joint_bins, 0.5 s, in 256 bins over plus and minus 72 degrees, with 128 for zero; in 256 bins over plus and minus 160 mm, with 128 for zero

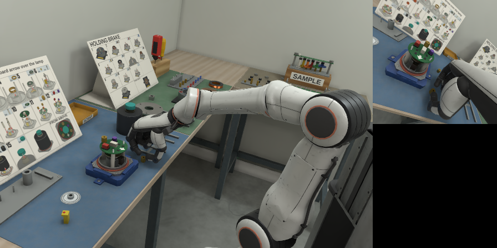R joints 54 -15 131 21 33 -52, 394 -331 865, 6 -4 -100, 84 -54 7, 6, tips 24 47 155, 25 87 157, 9 61 103, -14 58 92, -31 56 83. Torso joints 315. Base. Camera 355 604 1489, -8 -89 -45, -99 2 14

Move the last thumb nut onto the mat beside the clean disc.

116 125 110 99 146 157 20 128 126 129 128 130 128 129 129 129 128 127 128 129 127 129 128 128 128 128
